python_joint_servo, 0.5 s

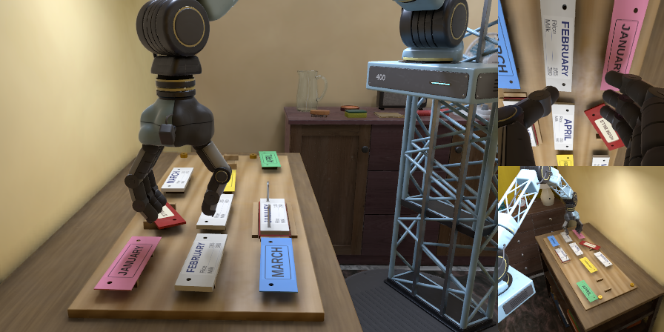R joints -16 57 1 74 -2 50 46, 842 238 109, 0 -1 -100, 89 -46 0, 66, tips 0 -46 176, 30 43 178, 0 44 178, -30 43 178. Torso joints 574. Base. Camera 1015 879 367, -40 -87 -28, -91 42 0
arm.servo_j([-0.286, 0.987, 0.023, 1.292, -0.042, 0.870, 0.808])
arm.gripper.move(0.066)
arm.move_thumb(0.000, -0.046, 0.176)
arm.move_index(0.030, 0.043, 0.178)
arm.move_middle(0.000, 0.044, 0.178)
arm.move_ring(-0.030, 0.043, 0.178)
torso.move(0.574)
base.move(0.000, 0.000, 0.000)

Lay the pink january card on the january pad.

arm.servo_j([-0.289, 1.230, 0.019, 0.832, -0.035, 1.076, 0.801])
arm.move_ring(-0.030, 0.044, 0.178)
base.move(0.000, 0.000, 0.001)
